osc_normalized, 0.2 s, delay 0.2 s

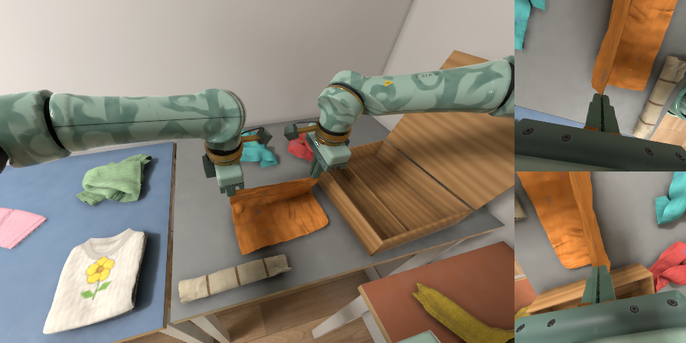R 491 -255 124, 9 1 -100, 100 1 9, 1. L 487 -35 126, 9 0 -100, -100 -2 -9, 2. Base. Head -14 46. Camera 175 -20 502, 68 -17 -72, -25 -97 0

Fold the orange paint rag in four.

[-0.112, -0.010, -0.063, 0.003, -0.069, 0.018, 0.98, -0.117, -0.008, -0.066, -0.010, -0.069, 0.020, 1.00, 0.000, 0.000, 0.000, 0.000, 0.000]
